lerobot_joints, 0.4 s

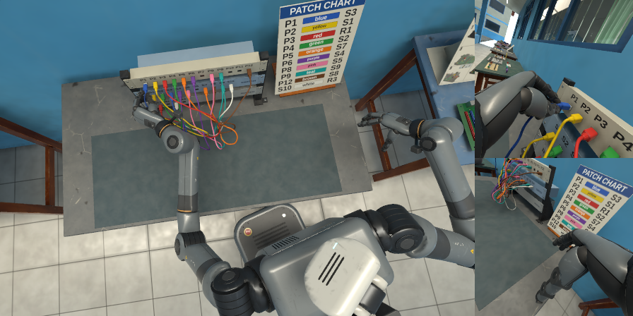R joints -52 50 53 138 97 -70 -3, 305 -418 226, -7 29 -95, 98 18 -1, 96, tips 17 -13 122, 29 106 123, 6 107 125, -18 107 121. L joints 25 24 -20 88 -37 -52 130, 745 264 289, 90 -22 -37, -32 -91 -26, 0, tips 16 -41 124, 24 -56 125, 6 -46 123, -13 -40 61. Torso joints 677. Base. Camera 232 141 1196, 20 -8 -98, -41 -91 0
{"right_j1.pos": -52.1, "right_j2.pos": 50.1, "right_j3.pos": 52.8, "right_j4.pos": 138.2, "right_j5.pos": 96.8, "right_j6.pos": -70.1, "right_j7.pos": -3.4, "right_grip.pos": 100, "right_thumb_x.pos": 16.9, "right_thumb_y.pos": -12.8, "right_thumb_z.pos": 121.9, "right_index_x.pos": 29.1, "right_index_y.pos": 106.1, "right_index_z.pos": 123.5, "right_middle_x.pos": 5.6, "right_middle_y.pos": 107.1, "right_middle_z.pos": 124.6, "right_ring_x.pos": -18.0, "right_ring_y.pos": 106.9, "right_ring_z.pos": 121.0, "left_j1.pos": 25.2, "left_j2.pos": 24.1, "left_j3.pos": -19.8, "left_j4.pos": 88.3, "left_j5.pos": -36.6, "left_j6.pos": -51.9, "left_j7.pos": 130.2, "left_grip.pos": 0, "left_thumb_x.pos": 15.5, "left_thumb_y.pos": -41.2, "left_thumb_z.pos": 123.9, "left_index_x.pos": 24.3, "left_index_y.pos": -55.8, "left_index_z.pos": 125.4, "left_middle_x.pos": 5.6, "left_middle_y.pos": -45.7, "left_middle_z.pos": 122.7, "left_ring_x.pos": -13.2, "left_ring_y.pos": -40.2, "left_ring_z.pos": 61.4, "t1.pos": 676.6, "forward.pos": 0.0, "left.pos": 0.0, "turn_left.pos": 0.0}

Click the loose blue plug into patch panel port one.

{"right_j1.pos": -51.6, "right_j2.pos": 50.8, "right_j3.pos": 52.2, "right_j4.pos": 137.2, "right_j5.pos": 96.8, "right_j6.pos": -70.1, "right_j7.pos": -3.5, "right_grip.pos": 100, "right_thumb_x.pos": 16.8, "right_thumb_y.pos": -12.7, "right_thumb_z.pos": 121.9, "right_index_x.pos": 29.1, "right_index_y.pos": 105.9, "right_index_z.pos": 123.5, "right_middle_x.pos": 5.6, "right_middle_y.pos": 107.0, "right_middle_z.pos": 124.6, "right_ring_x.pos": -18.0, "right_ring_y.pos": 106.8, "right_ring_z.pos": 121.1, "left_j1.pos": 27.8, "left_j2.pos": 23.1, "left_j3.pos": -21.0, "left_j4.pos": 84.7, "left_j5.pos": -37.3, "left_j6.pos": -51.3, "left_j7.pos": 131.4, "left_grip.pos": 0, "left_thumb_x.pos": 22.9, "left_thumb_y.pos": -79.6, "left_thumb_z.pos": 103.1, "left_index_x.pos": 22.3, "left_index_y.pos": -33.6, "left_index_z.pos": 115.3, "left_middle_x.pos": 5.6, "left_middle_y.pos": -33.2, "left_middle_z.pos": 114.5, "left_ring_x.pos": -13.2, "left_ring_y.pos": -41.2, "left_ring_z.pos": 57.4, "t1.pos": 676.6, "forward.pos": 0.0, "left.pos": 0.0, "turn_left.pos": 0.0}
